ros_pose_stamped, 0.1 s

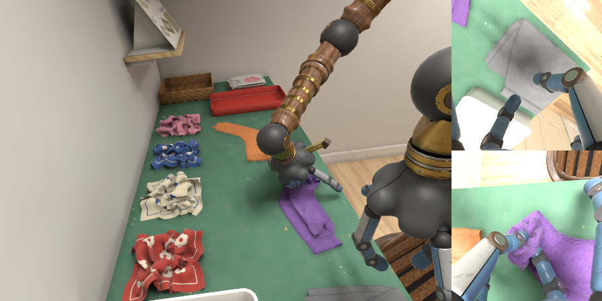R 523 -116 40, -42 -44 -79, 55 57 -61, 0, tips 0 -9 180, 115 0 177, 0 10 180, -116 0 177. L 517 361 229, 0 0 -100, -99 10 0, 35, tips 0 28 179, 146 0 157, 0 -27 178, -143 0 160. Base. Camera 769 649 644, -1 -85 -52, -99 7 -10
right_pose: {position: {x: 0.5230, y: -0.1156, z: 0.0396}, orientation: {x: -0.355, y: -0.877, z: 0.300, w: 0.121}}
right_gripper: {position: 0.0000}
right_thumb: {thumb_x: 0.0000, thumb_y: -0.0087, thumb_z: 0.1798}
right_index: {index_x: 0.1151, index_y: 0.0000, index_z: 0.1767}
right_middle: {middle_x: 0.0003, middle_y: 0.0105, middle_z: 0.1795}
right_ring: {ring_x: -0.1158, ring_y: 0.0000, ring_z: 0.1772}
left_pose: {position: {x: 0.5175, y: 0.3612, z: 0.2285}, orientation: {x: -0.670, y: 0.743, z: -0.002, w: 0.000}}
left_gripper: {position: 0.0354}
left_thumb: {thumb_x: 0.0000, thumb_y: 0.0275, thumb_z: 0.1790}
left_index: {index_x: 0.1462, index_y: 0.0000, index_z: 0.1574}
left_middle: {middle_x: -0.0002, middle_y: -0.0274, middle_z: 0.1784}
left_ring: {ring_x: -0.1429, ring_y: 0.0002, ring_z: 0.1604}
base: {forward: 0.0000, left: 0.0000, turn_left: 0.000}

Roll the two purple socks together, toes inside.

right_pose: {position: {x: 0.5243, y: -0.1153, z: 0.0352}, orientation: {x: -0.359, y: -0.889, z: 0.263, w: 0.107}}
right_thumb: {thumb_x: 0.0000, thumb_y: 0.0236, thumb_z: 0.1559}
right_index: {index_x: 0.1152, index_y: 0.0000, index_z: 0.1767}
right_middle: {middle_x: 0.0003, middle_y: -0.0338, middle_z: 0.1432}
right_ring: {ring_x: -0.1156, ring_y: 0.0000, ring_z: 0.1773}
left_pose: {position: {x: 0.5173, y: 0.3610, z: 0.2286}, orientation: {x: -0.669, y: 0.743, z: -0.002, w: 0.000}}
left_thumb: {thumb_x: 0.0000, thumb_y: 0.0278, thumb_z: 0.1783}
left_index: {index_x: 0.1464, index_y: 0.0000, index_z: 0.1576}
left_middle: {middle_x: -0.0003, middle_y: -0.0273, middle_z: 0.1785}
left_ring: {ring_x: -0.1464, ring_y: 0.0002, ring_z: 0.1569}
base: {forward: 0.0001, left: 0.0001, turn_left: 0.000}
